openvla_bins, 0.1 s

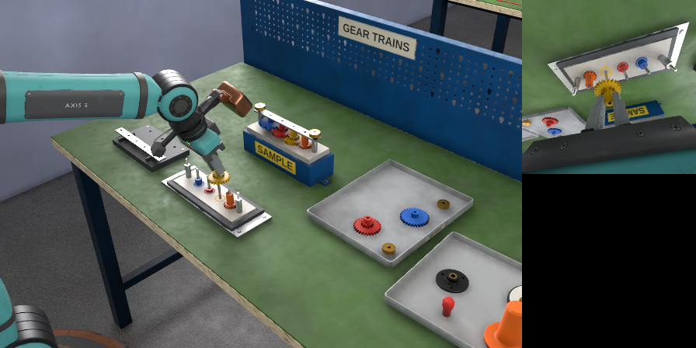R -100 -16 1316, 34 62 71, -63 -41 66, 15. Camera 834, -5 -83 -56

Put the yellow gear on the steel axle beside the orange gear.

128 128 128 128 128 128 0
